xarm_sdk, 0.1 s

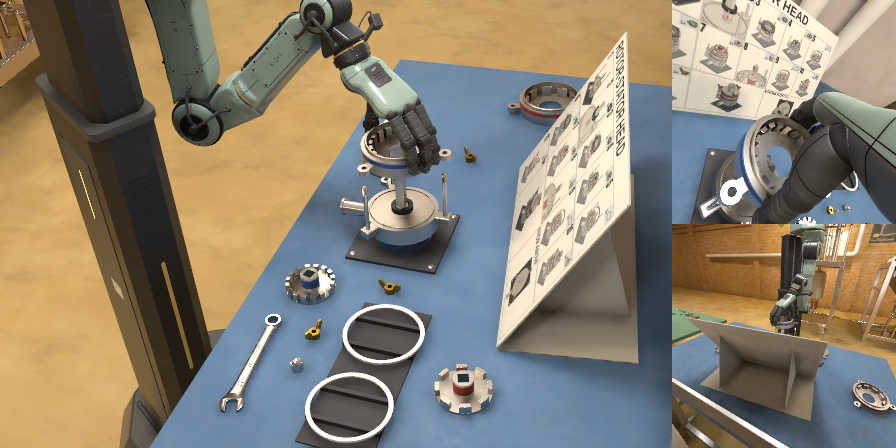R 280 -324 202, 1 -3 -100, 13 -99 4, 115, tips 19 -14 146, 27 132 144, 6 131 149, -16 124 146. Base. Camera -520 -1422 1110, 40 67 -62, 81 -57 -9
arm.set_servo_cartesian([279.8, -324.3, 201.6, 178.0, -0.4, 7.4])
arm.set_gripper_position(850)
arm.move_thumb(19.0, -13.6, 146.5)
arm.move_index(27.2, 132.4, 144.3)
arm.move_middle(5.6, 130.5, 149.4)
arm.move_ring(-16.1, 123.8, 145.7)
base.move(0.0, 0.0, 0.0)

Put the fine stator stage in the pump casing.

arm.set_servo_cartesian([277.5, -325.4, 197.5, 177.6, 0.2, 7.1])
arm.set_gripper_position(819)
arm.move_thumb(16.0, 13.5, 149.5)
arm.move_index(26.1, 108.2, 150.0)
arm.move_middle(6.5, 106.9, 151.3)
arm.move_ring(-14.8, 117.3, 146.7)
base.move(0.2, 0.0, 0.0)
